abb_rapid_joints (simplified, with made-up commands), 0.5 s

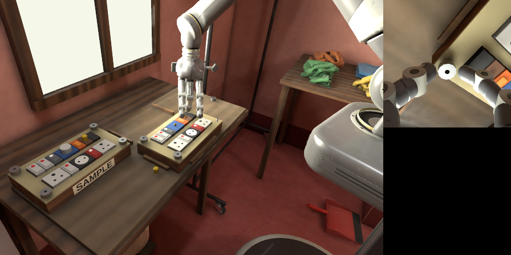R joints 3 45 13 92 -22 56 -147, 632 86 92, -8 7 -99, -80 59 10, 28, tips 0 -26 176, 30 123 158, 0 25 178, -30 125 157. Torso joints 769. Camera 4 662 566, 59 -57 -57, -66 -75 7
MoveAbsJ [3.3,44.9,13.5,92.3,-21.7,55.8,-147.1], v10, fine, tool0;
g_MoveTo 27.8;
Set_thumb [0.0,-26.4,176.0];
Set_index [30.3,123.3,158.1];
Set_middle [0.0,24.8,178.4];
Set_ring [-30.3,124.6,156.9];
Set_torso [768.9];

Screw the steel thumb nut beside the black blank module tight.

MoveAbsJ [3.2,44.9,13.3,92.3,-21.4,55.7,-146.4], v10, fine, tool0;
g_MoveTo 5.5;
Set_thumb [0.0,-18.2,174.3];
Set_index [30.3,120.4,161.0];
Set_middle [0.0,12.5,175.8];
Set_ring [-30.3,120.6,160.9];
